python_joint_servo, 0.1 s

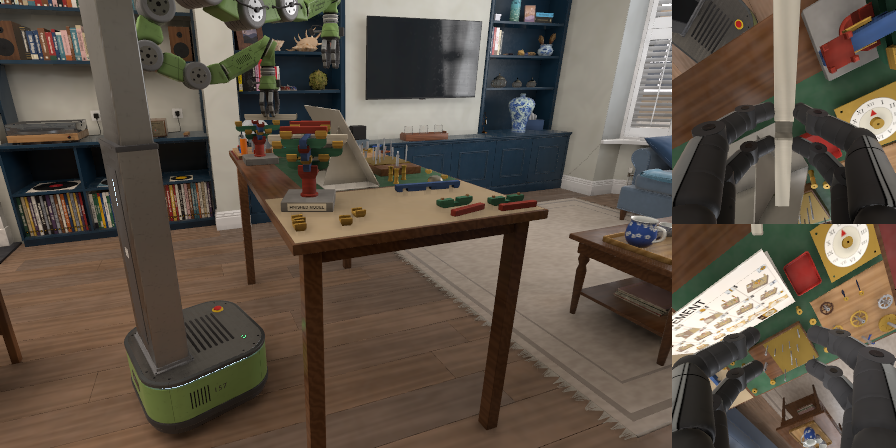R joints -18 74 17 22 120 147 97, 678 -4 1240, 0 0 -100, 75 67 0, 43, tips 18 -29 147, 18 30 147, -18 29 147, -18 -29 147. L joints -7 -19 76 60 110 159 -22, 475 153 1051, 0 0 -100, 75 67 0, 13, tips 18 14 146, 18 -15 146, -18 -15 146, -18 15 146. Torso joints 834. Base. Camera -373 -1375 1158, 58 75 -33, 79 -62 -1
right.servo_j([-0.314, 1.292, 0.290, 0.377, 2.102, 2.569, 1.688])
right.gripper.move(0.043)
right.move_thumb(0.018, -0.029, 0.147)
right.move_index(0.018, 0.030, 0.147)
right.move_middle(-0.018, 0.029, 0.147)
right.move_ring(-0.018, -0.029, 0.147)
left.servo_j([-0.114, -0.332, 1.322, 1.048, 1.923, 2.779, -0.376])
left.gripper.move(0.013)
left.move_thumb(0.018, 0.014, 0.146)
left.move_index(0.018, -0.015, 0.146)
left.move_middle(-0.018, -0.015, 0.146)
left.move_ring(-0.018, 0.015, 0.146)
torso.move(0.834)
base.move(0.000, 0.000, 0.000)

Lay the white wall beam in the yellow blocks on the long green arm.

right.servo_j([-0.315, 1.290, 0.294, 0.375, 2.099, 2.571, 1.687])
right.move_thumb(0.018, -0.030, 0.147)
right.move_index(0.018, 0.029, 0.147)
left.servo_j([0.026, -0.290, 1.368, 0.979, 1.872, 2.828, -0.354])
left.gripper.move(0.000)
left.move_thumb(0.018, 0.005, 0.143)
left.move_index(0.018, -0.001, 0.141)
left.move_middle(-0.018, -0.001, 0.141)
left.move_ring(-0.018, 0.001, 0.140)
